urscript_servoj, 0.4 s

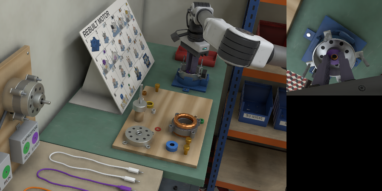R joints -41 106 89 118 76 83 62, 639 -143 60, 0 0 -100, 65 -76 0, 18. Torso joints 587. Camera 635 1193 737, 11 -84 -53, -98 -18 8
servoj([-0.7090, 1.8521, 1.5556, 2.0671, 1.3192, 1.4522, 1.0838])
rq_move(213)
set_torso([0.587])

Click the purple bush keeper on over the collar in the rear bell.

servoj([-0.6992, 1.8318, 1.5930, 2.0678, 1.3505, 1.4319, 1.0794])
set_torso([0.586])
